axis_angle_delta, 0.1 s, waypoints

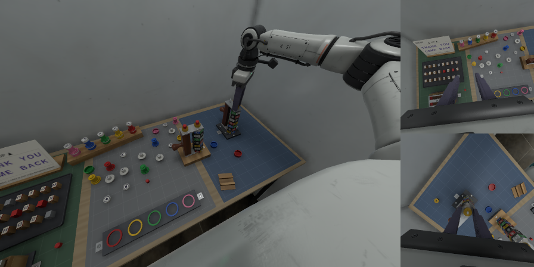R 531 -401 986, 0 0 -100, -57 82 0, 34. L 429 320 1135, 38 0 -93, 0 -100 0, 49. Base. Head -25 48. Camera 141 -33 1356, 61 -28 -74, -42 -91 0

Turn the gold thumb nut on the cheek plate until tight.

right position: 0.0 0.0 0.0; rotation: 0.11 0.16 0.98 0.4; gripper: 3.2
left position: 0.0 0.0 0.0; rotation: 0.43 0.39 0.81 0.3
base: 0.0 0.0 0.0
head: 0.1 0.0
